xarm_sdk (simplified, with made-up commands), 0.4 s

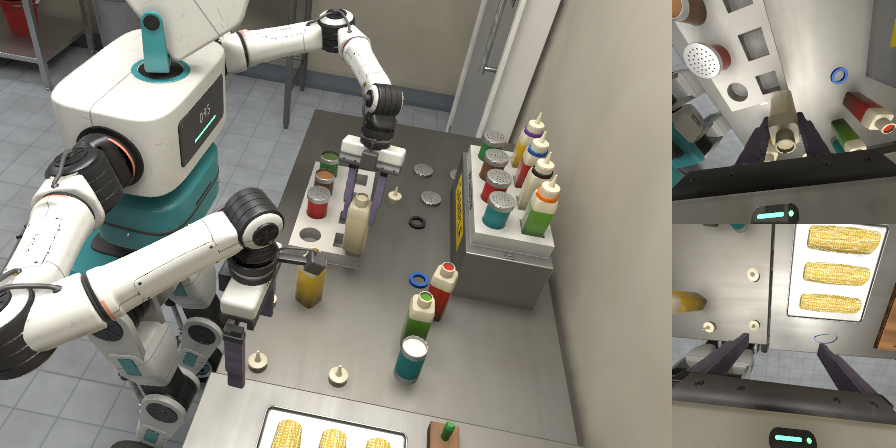R 360 -345 1057, 0 0 -100, 0 -100 0, 128. L 460 83 1000, -2 -26 -97, 100 -8 0, 48. Base. Camera 526 -849 1780, -9 75 -66, 97 21 11
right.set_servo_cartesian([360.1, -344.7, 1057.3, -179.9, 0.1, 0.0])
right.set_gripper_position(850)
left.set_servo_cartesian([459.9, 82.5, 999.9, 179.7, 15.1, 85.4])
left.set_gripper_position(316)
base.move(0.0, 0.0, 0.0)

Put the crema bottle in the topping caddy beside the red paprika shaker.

right.set_servo_cartesian([359.9, -344.6, 1057.4, -180.0, 0.0, 0.0])
left.set_servo_cartesian([433.6, 191.1, 1002.1, 180.1, 15.1, 92.5])
left.set_gripper_position(249)
